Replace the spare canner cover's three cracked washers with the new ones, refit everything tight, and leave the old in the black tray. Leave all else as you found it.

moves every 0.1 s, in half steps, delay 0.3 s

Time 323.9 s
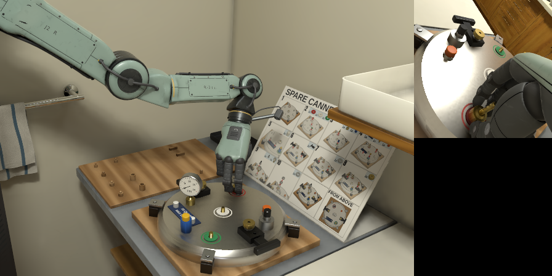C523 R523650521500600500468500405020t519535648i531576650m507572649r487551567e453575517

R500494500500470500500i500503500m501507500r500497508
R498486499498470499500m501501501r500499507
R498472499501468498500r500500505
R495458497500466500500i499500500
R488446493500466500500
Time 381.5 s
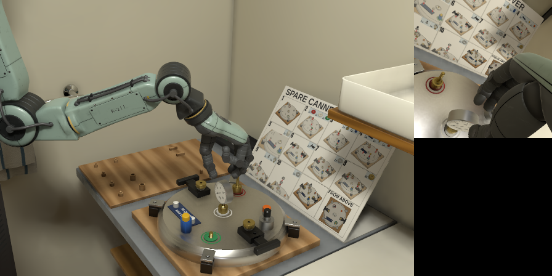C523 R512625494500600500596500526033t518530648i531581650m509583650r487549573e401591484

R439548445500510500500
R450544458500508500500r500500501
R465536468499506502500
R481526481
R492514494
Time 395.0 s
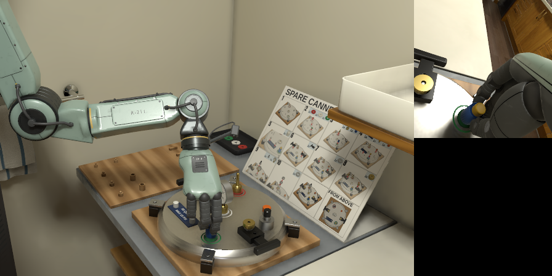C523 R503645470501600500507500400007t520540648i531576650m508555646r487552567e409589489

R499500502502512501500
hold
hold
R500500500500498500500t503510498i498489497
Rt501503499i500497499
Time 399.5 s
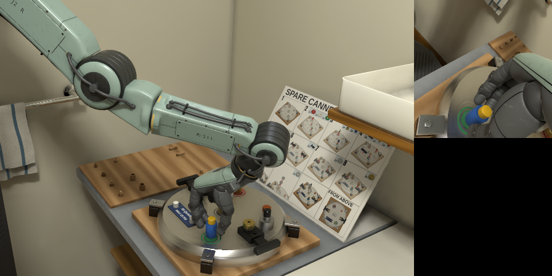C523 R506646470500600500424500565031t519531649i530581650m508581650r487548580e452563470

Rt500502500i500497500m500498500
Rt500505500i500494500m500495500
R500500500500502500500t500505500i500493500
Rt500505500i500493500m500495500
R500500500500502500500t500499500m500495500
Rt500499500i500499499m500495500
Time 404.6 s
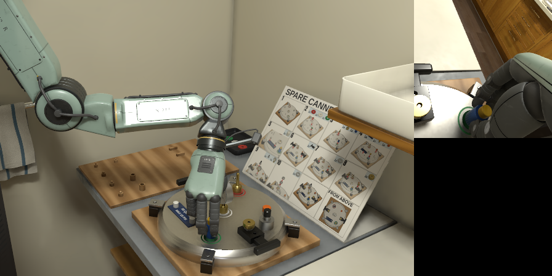C523 R505646470500600500477500403017t519536649i531573651m508571650r487552568e423584490

R500500500500448500500t500498500i499502500m500503500
R500500500500434500500t500494500i499507499m500508500r500499502
R498500499501426498500t500496500m500509500r500498506
R498500499501422498500t500498500m500505501r500499506
R498500499501426498500t500501500i500501500r500499507
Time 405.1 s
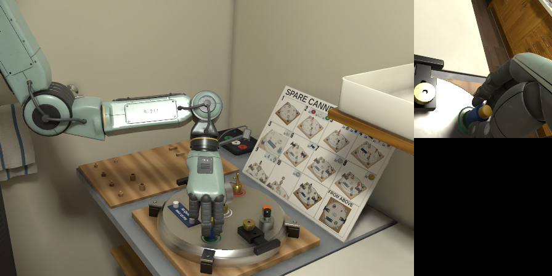C523 R506646470500600500505500400021t519534649i532575651m508574649r487552568e415587489

R498500499499432497500r500499506
R499502497499436497500
R498502499501440498500r500499502
R500500500500444500500
R501500498500446500500
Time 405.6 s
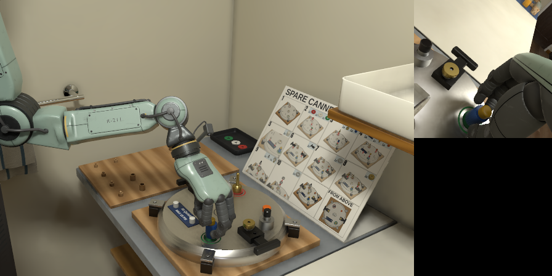C523 R506646470500600500568500426031t519531649i531581650m508581650r487549577e396592486

R499502497503448499500
R498500499503448499500
R500500500500448500500
R500500500500448500500
R500500500500446500500
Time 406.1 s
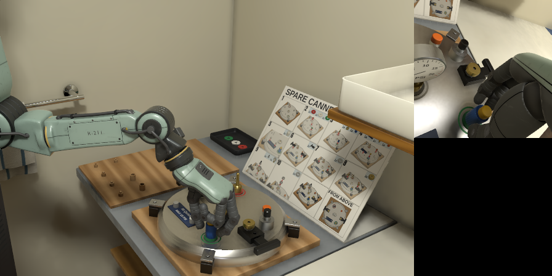C523 R506646470500600500596500472031t519531649i531581650m508581650r487548579e390592484

R501500498500444500500
R501500498500442500500
R500502500502438501500
R500500500502434501500
R501500498500428500500
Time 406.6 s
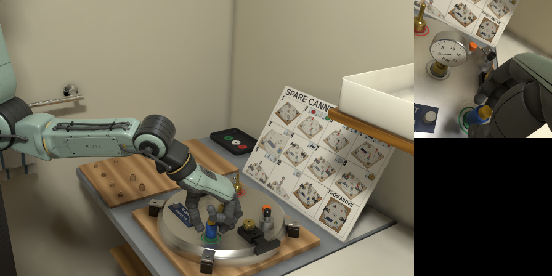C523 R506646470500600500597500523031t519531649i531581650m508581650r487548579e395592481

R501500498499424502500
R502500501499418502500
R502500501499414502500
R500500500501412503500
R500500500501410503500
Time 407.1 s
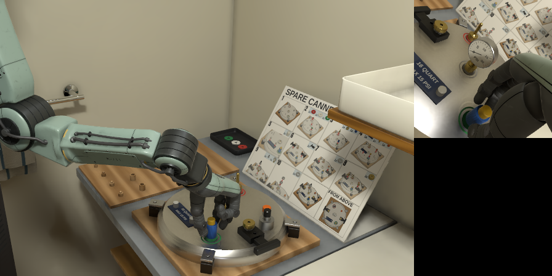C523 R506646470501600500563500577031t519531649i531581650m508581650r487548579e410588474

R500498500499408502500
R499498502499408502500
R499498502498412504500
R499498502496424503500
R499498502497438501500
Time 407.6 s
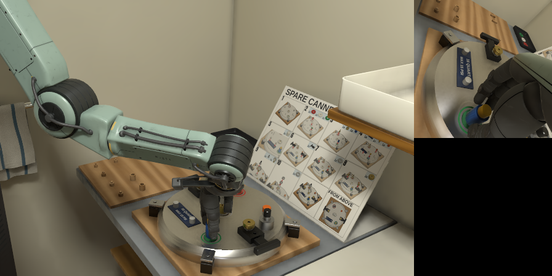C523 R506646470501600500484500599031t519531649i531581650m508581650r487548579e435576467

R497500501499456502500
R498500499499474502500
R500498500497488501500
hold
hold
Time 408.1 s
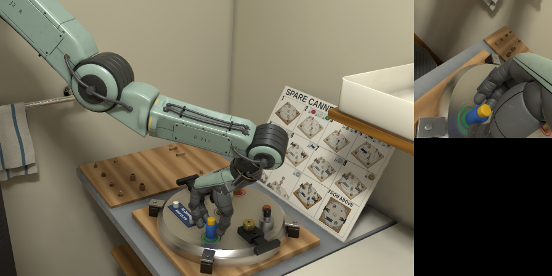C523 R506646470501600501428500569031t519531649i531581650m508581650r487548579e452563470

Rm500499500
Rt500504500i500496500m500496500
Rt500505500i500495500m500495500
R500500500500502500500t500505500i500495500m500494500
Rt500504500i500495500m500494500
R498500499500502500500t500499500i500495500m500494500
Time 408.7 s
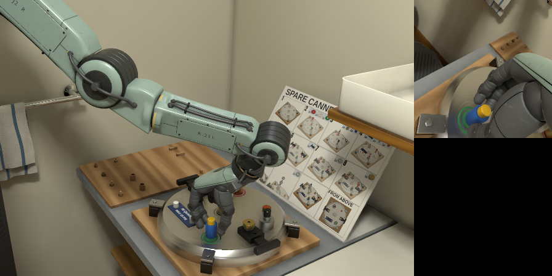C523 R506646470500600500424500565030t519531649i531581650m508581650r487548579e453562470

R498500499500502500500t500501500i499499500m500499500
R500502500500506500500t501508498i499497499m500497498r500500499
R500502500500510500500t502516496i499495498m500495497r500500496
R500500500500520500500t502519494i499492497m500492496
R500500500500534500500r500500496
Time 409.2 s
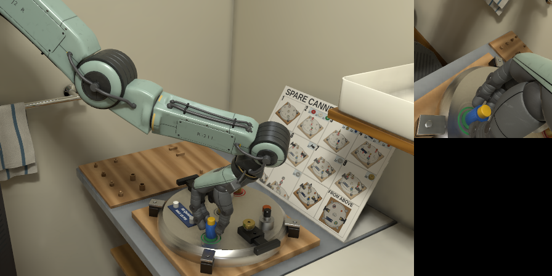C523 R506646470500600500425500566020t519535649i531574650m508573651r487548579e452563470

R498500499500550500500t503518495i498491498m499492497r500500497
R498500499501564498500r500500497
R498500499501576498500r500501497
R498500499501586498500
R498500499500590500500i499491497r500501497
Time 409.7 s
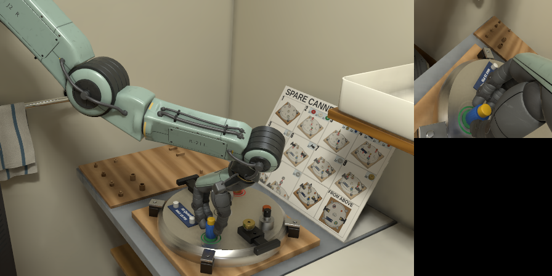C523 R506646470500600499441500580016t519538648i531574650m508572649r487549574e447567468

R498500499500592500500
R498500499501590498500r500501497
R497500501501586498500
R497500501499582497500
R497500501499578497500r499501499
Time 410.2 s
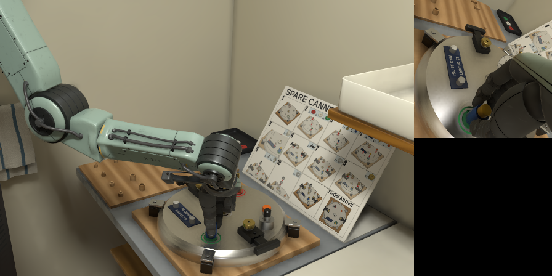C523 R506646470499600499522501597016t519538648i531574650m507572650r487550569e425582469

R497500501498574499500
R499500502498568499500
R499500502498564499500
R499500502499560497500
R499500502498556499500
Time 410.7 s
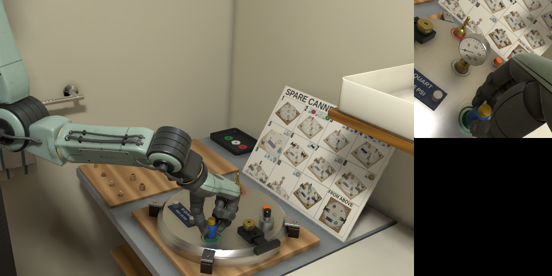C523 R506646470499600500584500555016t519538648i532574650m507572650r486551567e403590477

R499500502498554499500
R499500502498552499500
R499500502498552499500
R499500502498552499500
R499500502497552501500
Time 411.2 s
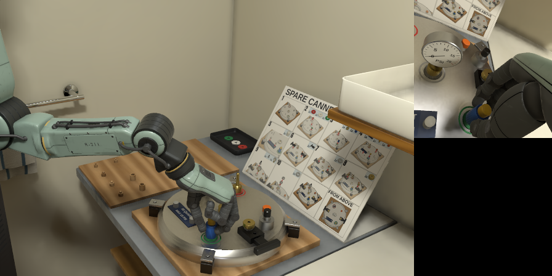C523 R506646470500600501600500501016t519538648i532574650m507572650r486551567e392592483

R499500502499552502500
R502500501500554500500
R502500501499556502500i497490497
R501500503497560501500
R501500503497566501500
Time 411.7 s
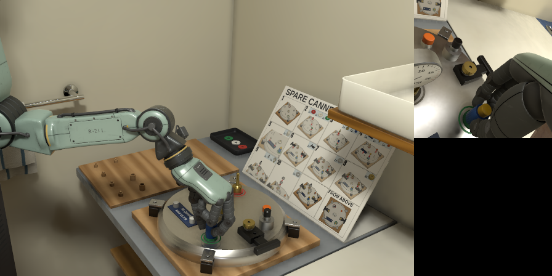C523 R505646470500600501588500453016t519539648i532574650m507572650r486551567e390592484

R499500502499568502500
R500500500501574503500
R502500501501580503500
R502500501499576502500
R500500500499564502500
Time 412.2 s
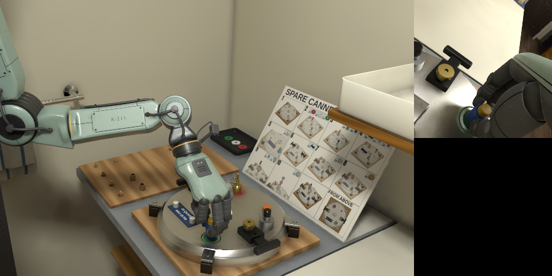C523 R505646470501600500547500412016t519538648i531575650m507572650r486551567e401591487

R500500500499548502500
R500500500499534502500
R500500500502518501500
R500500500502506501500
hold
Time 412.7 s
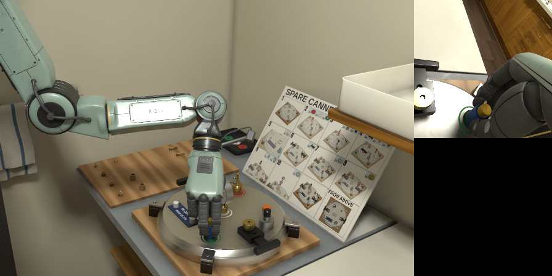C523 R506646470501600500485500401016t519538648i530575650m507572650r486551567e420585490

hold
R500500500500498500500t502511497i499493498m500496498
Rt500503500i500498500m500499500
R500500500500496500500t500499500i500501500m500501500
R500500500500490500500
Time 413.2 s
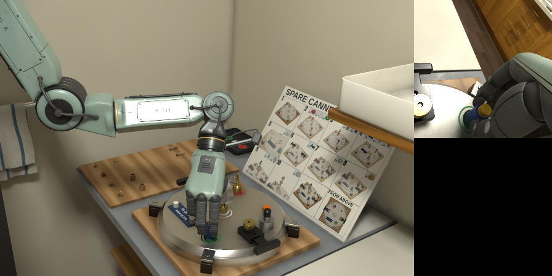C523 R506646470500600500477500403016t519538648i530575650m507572650r486551567e423584490

R500500500500478500500i500501500m500501500
R500500500500466500500t500499500i500501500m500501500
R500500500500448500500t500497500i500504500m500504500
R500500500500434500500t500494500i500505500m500508500r500498505
R498500499501426498500t500496500m501508500r500499506
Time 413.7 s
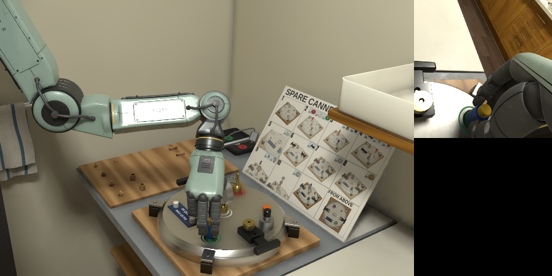C523 R506646470500600500483500401019t519536649i531576650m507573650r486551567e420585490

R498500499501424498500m501504500r500500508
R498500499501426498500r501499507
R499500497499432497500i500499499m500499500
R499502497499438497500r500499503
R500502500501442498500r500499502
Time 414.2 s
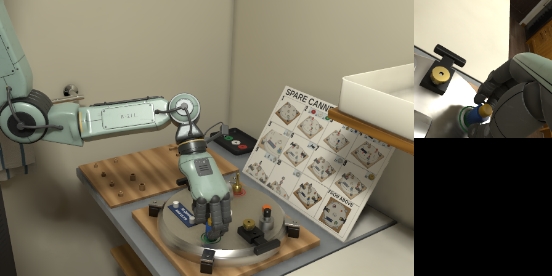C523 R506646470499600500539501408031t519531649i531582651m508582650r486550572e403590487

R500500500501444498500
R501498498501446498500
R498500499500448500500
R500500500500448500500
R501500498500448500500
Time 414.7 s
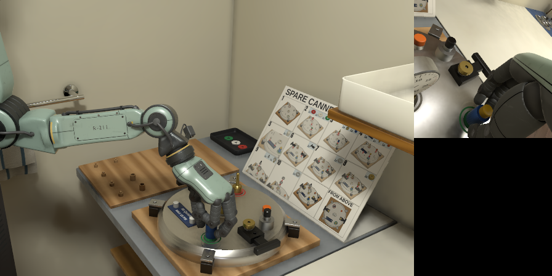C523 R506646470500600500588500452031t519531649i531581650m508581650r487548579e391592484

R501500498502448501500
R500500500502448501500
R500502500500446500500
R501500498500444500500
R501500498500438500500
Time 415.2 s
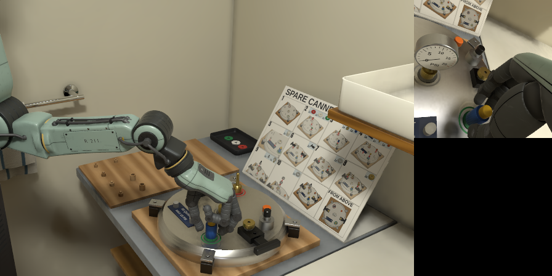C523 R506646470500600500600500500031t519531649i531581650m508581650r487548580e392592483

R501500498500434500500
R500500500502430501500
R500500500501424503500
R500500500499420502500
R500500500499414502500
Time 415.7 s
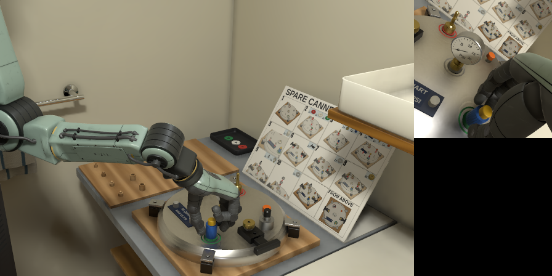C523 R506646470501600500584500554031t519531649i531581650m508581650r487548580e402590478

R500500500501410503500
R502500501501410503500
R500500500499410502500
R500498500499410502500
R499498502499410502500
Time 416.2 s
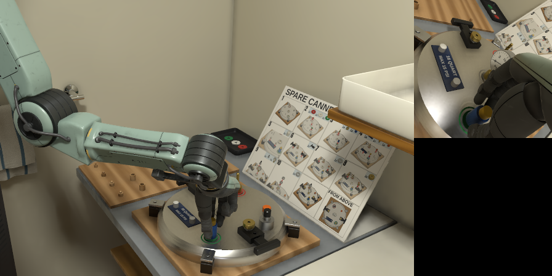C523 R506647470501600500522500598031t519531649i531581650m508581650r487548580e424582469

R499498502499420502500
R499498502496434503500
R499498502496454503500
R497500501497470501500
R498500499499484502500
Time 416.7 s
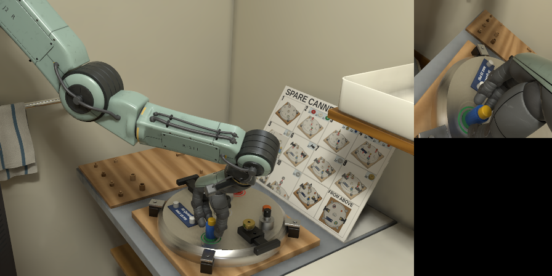C523 R506647470501600501443499582031t519531649i531581650m508581650r487548580e447567468

R498500499499496502500
hold
hold
Rt500504500i500498500m500497500
Rt500505500i500496500m500495500
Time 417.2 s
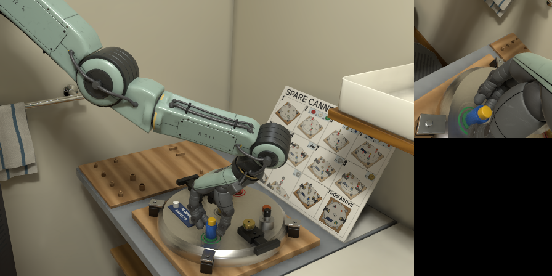C523 R506646470500600500424500565031t519531649i531581650m508581650r487548580e453562470

R500500500500502500500t500505500m500495500
Rt500502500i500496500m500495500
R500500500500502500500t500499500i500496501m500495500
Ri500496501m500495500
R500500500500506500500i500494500m500499500
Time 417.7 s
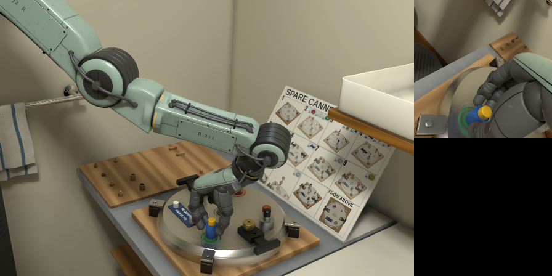C523 R506646470500600500424500565023t519535649i531577650m508577650r487548580e453562470

R500500500500510500500t501506499i499497499m500498499
R501500498500520500500t501513497i499495497m500495497r500501497
R501500498501534498500t501516496i499494497m500493497r500500496
R500500500501550498500t502512497
R498498499500564500500r500500497
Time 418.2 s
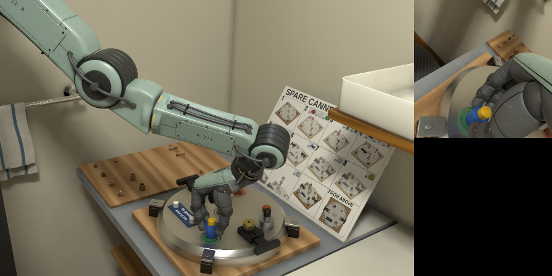C523 R506646470499600500428500569020t519534649i531573651m508573650r487548580e452562470

R498498499500576500500r500500497
R498500499500586500500t502513497i498493498r500500497
R498500499500590500500t502514496i498492498m499493497r500501497
R498500499501590498500t502516495i498491497m499492496r500501497
R498500499499590497500t502517495r500501497
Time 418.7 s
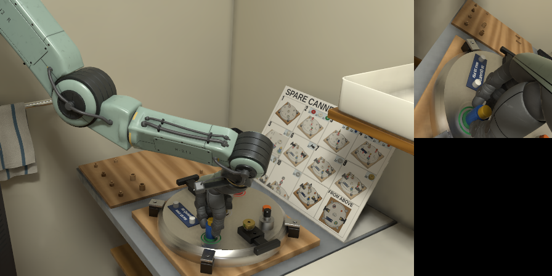C523 R506647470500600500471500596017t519537649i531573650m508572650r487549574e440573467

R497500501499588497500m500492497r500501497
R497498501501584498500
R498498499500578500500
R498500499498572499500t504517495r500502499
R497500501498568499500
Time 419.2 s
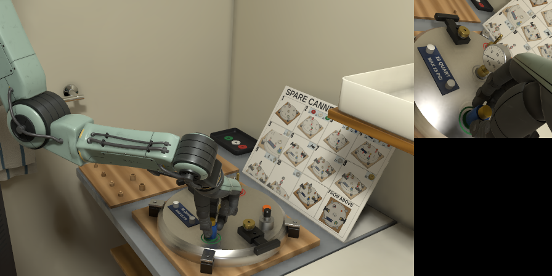C523 R506647470499600500553500585016t518537648i531573650m508572649r487550569e414586472

R497498501498564499500
R497498501498560499500
R497500501498556499500
R497500501498554499500
R499498502498552499500
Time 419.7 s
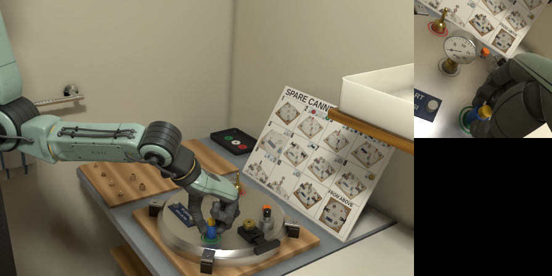C523 R506647470499600501595501533016t519537648i531573650m508572650r487552567e397591480

R499498502498552499500
R499500502498552499500
R499500502499552502500
R499498502499552502500
R499500502497554501500
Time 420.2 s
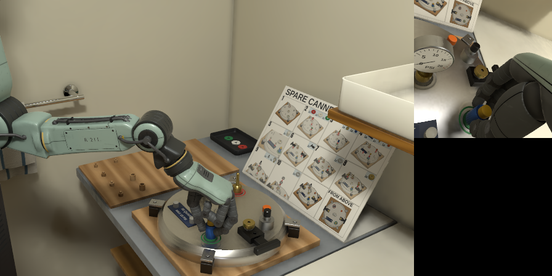C523 R506647470500600501598500481016t519537648i531574650m508572650r487552567e390592484

R499500502497556501500
R499498502499560502500
R499500502499566502500
R499500502499568502500
R499500502499574502500
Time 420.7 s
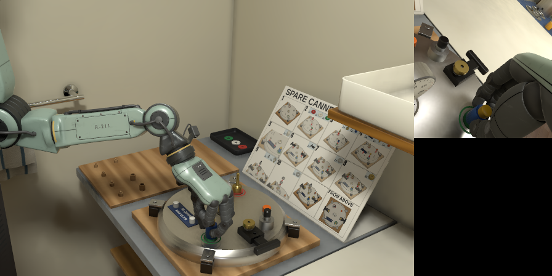C523 R505647470501600501576500435016t519538648i531574650m508572650r487552567e393592485

R501500503499580502500
R501500503499574502500
R502498501500566504500
R500498500500550504500
R500498500499532502500
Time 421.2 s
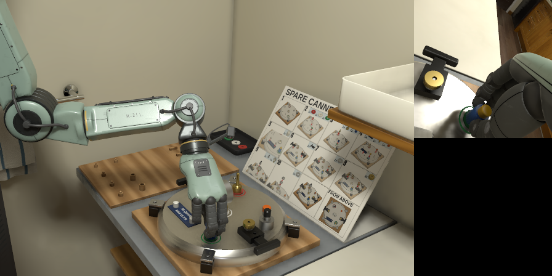C523 R505647470501600501526500403016t520538648i531574650m508572650r487552567e409589488

R500498500500518500500
hold
hold
Rt501515496i498492498m500493497
R500498500499498502500t501507499i499496499m500497499
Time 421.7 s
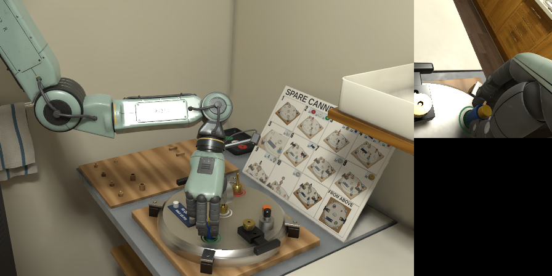C523 R506647470501600500477500403016t519537648i531573650m508572650r487552567e423584490

R500498500500494500500t500499500i500500499m499500500
R500500500500490500500i500501500m500501500
R500500500500480500500
R499500502500466500500t500500499i500501500m501501500
R500500500500448500500t500499500i500502500m500502500
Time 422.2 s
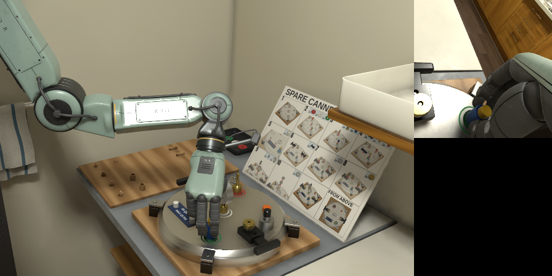C523 R506647470500600500480500402019t519536649i531575650m507573650r487552567e422584490

R498500499500434500500t500494500i500506500m500507500r500499502
R498500499500426500500t500495500m500509499r500498506
R498500499501422498500t500497500m500506500r500499506
R498500499501426498500m500501500r500499507
R498500499501434498500r500499506
